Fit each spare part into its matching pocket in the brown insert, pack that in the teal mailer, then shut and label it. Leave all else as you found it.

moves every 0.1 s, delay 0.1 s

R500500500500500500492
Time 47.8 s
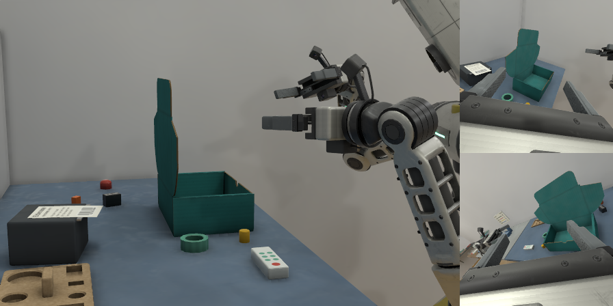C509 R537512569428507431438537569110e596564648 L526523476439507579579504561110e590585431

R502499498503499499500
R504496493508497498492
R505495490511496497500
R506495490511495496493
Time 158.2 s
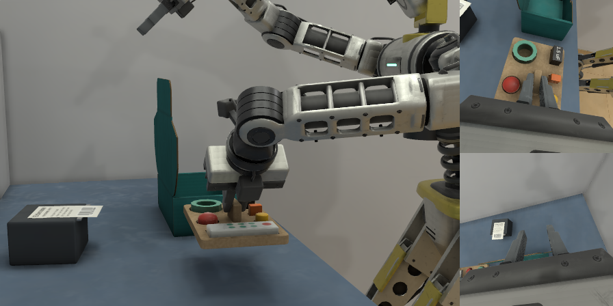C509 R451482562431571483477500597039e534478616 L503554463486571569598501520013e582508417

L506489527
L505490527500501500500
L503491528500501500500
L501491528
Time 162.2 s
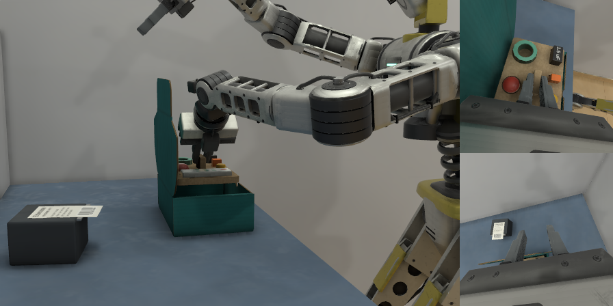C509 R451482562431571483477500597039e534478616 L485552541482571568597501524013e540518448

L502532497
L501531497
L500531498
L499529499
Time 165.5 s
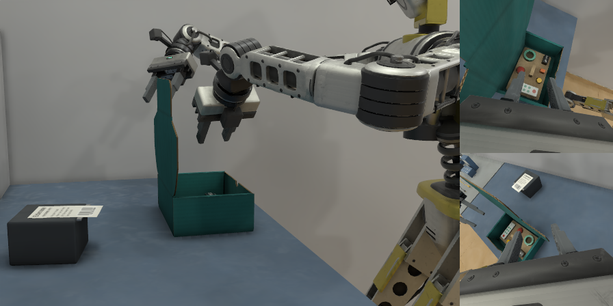C509 R458523577478565428410515541055e537508634 L492534517474570566591495541043e555509430

R503515500499490499500 L501483479501495499500
L500483478501495499504
L500483478502494498500
L498484479502494498503
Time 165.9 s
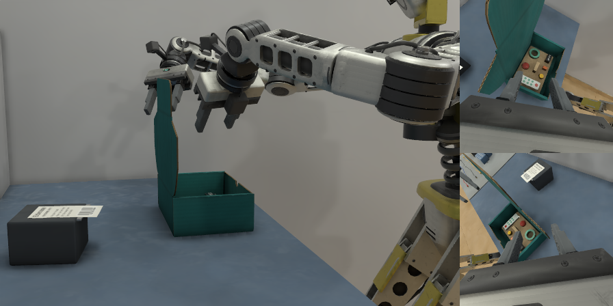C509 R459527577485564425407516532055e536509631 L492527509471570566588492547051e561506426

L496486479502494499500
L495488478502493499500
L492492477502492499500
L489496478502491499500
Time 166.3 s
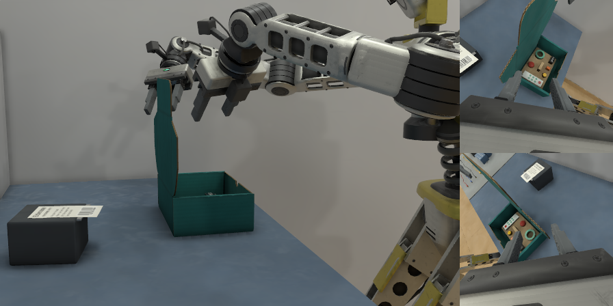C509 R459527577485565425407516533055e536509631 L490521499465568564582489557054e566504423

L486501481503490499500
L483506485503489500500
L480513493503488500500
L479517499503488500500
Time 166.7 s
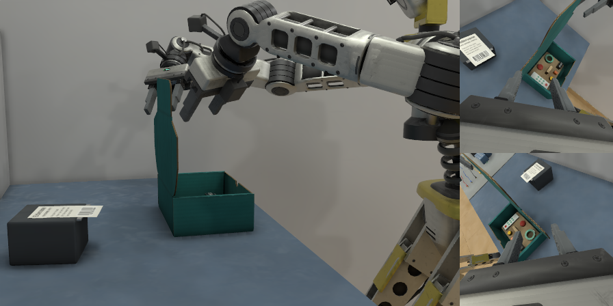C509 R459527577485565425407516533055e536509631 L484523493457566561573486567054e567505422

L486512502502492500500
L495505501
hold
hold
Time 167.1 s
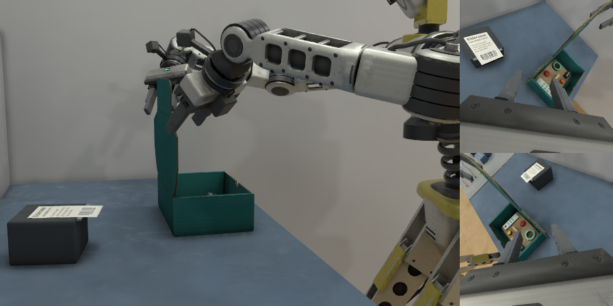C509 R459527577485565425407516533055e536509631 L480527493451565559567484573054e566506423

hold
hold
hold
R501500499
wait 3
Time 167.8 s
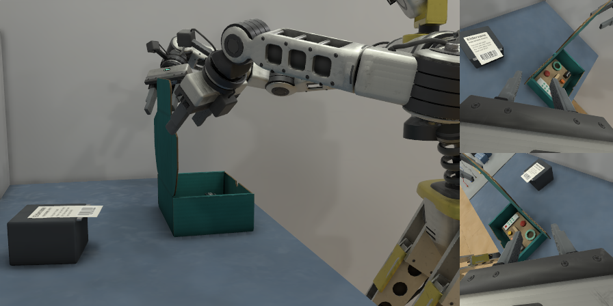C509 R459527577485565425407516533055e536509632 L480527493451565559567484573054e566506423

R498506493500500501497 L495506506500500501500
R497513486 L491513512500500501497
R496518481 L488518516
R496518481500500501500 L488518516499500501500
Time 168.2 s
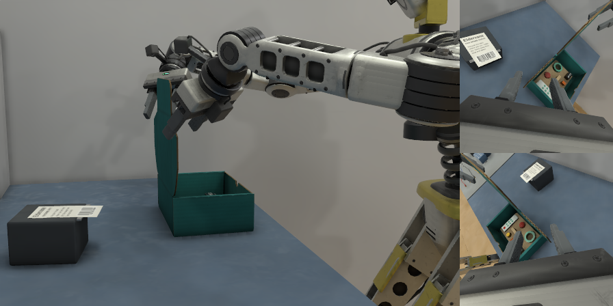C509 R458532571484565425407515533052e535511629 L476532498451564559567485573051e562508425

R496517481 L488517516e488503508
R497515483500500501500 L490515515
R498509489500500501497 L493509509
hold
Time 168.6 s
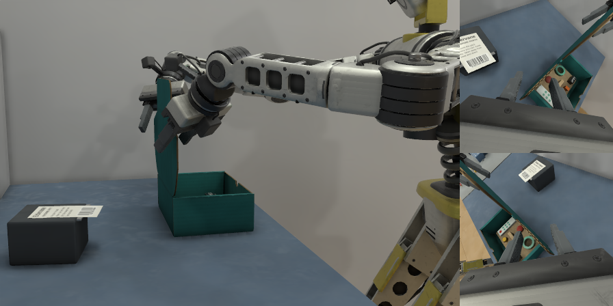C509 R457537565483564425406513533049e534514626 L472538503450564558567486573051e557510429

hold
R500500500499500500497 L501499500500499501497
hold
R500500501500500500497 L500500500500500500500
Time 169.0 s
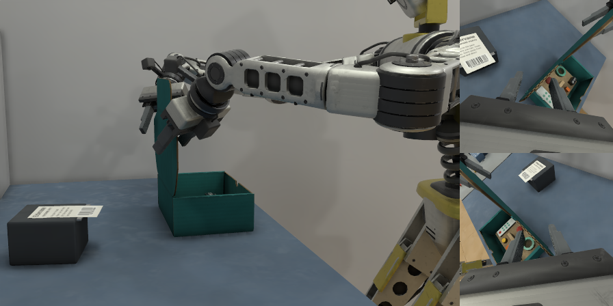C509 R457537565483564425406513533046e535514626 L472537503449564558567487573048e558510428

L500500500500500500497
R500500500500500500497 L500500500
R500500500 L500500500500500500497
R500500500500500500497
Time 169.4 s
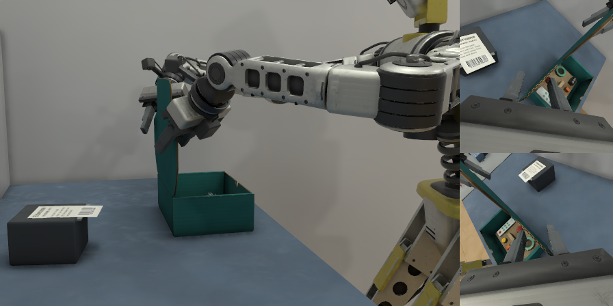C509 R457537565483564425406513533040e535514626 L472537503449564558567486573042e558510428

L500500500500500500497
R500500500500500500497
L500500500500500500497
R500500500500500500497
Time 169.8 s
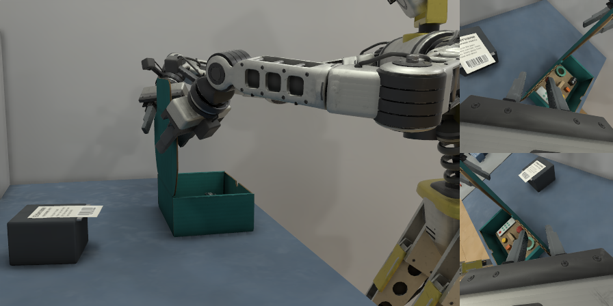C509 R457537565483564425406513532031e535514626 L472537503449564558567486573036e558510428

L500500500500500500497
R500500500500500500497
L500500500500500500497
R500500500500500500497
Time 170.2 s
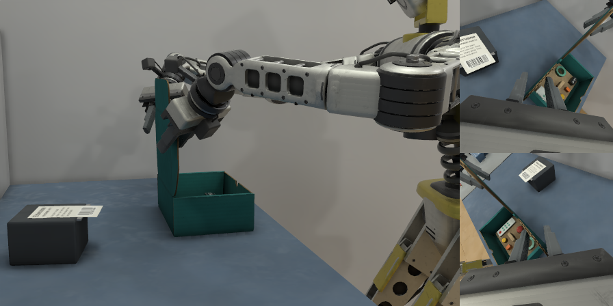C509 R457537565483564425406513532028e535514626 L472537503449564558567486573030e558510428

L500500500500500500497
R500500500500500500497
L500500500500500500497
R499500500500501500497
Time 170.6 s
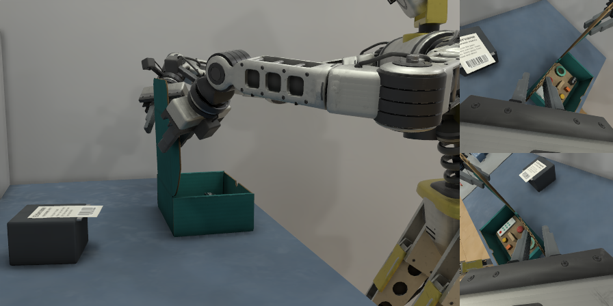C509 R457537565484564425406514532021e535514626 L472537503449564558567486573025e558510428

L500500500500500500497
R499500500500500500497
R500500500 L500500500500500500497
R500500500500500500497
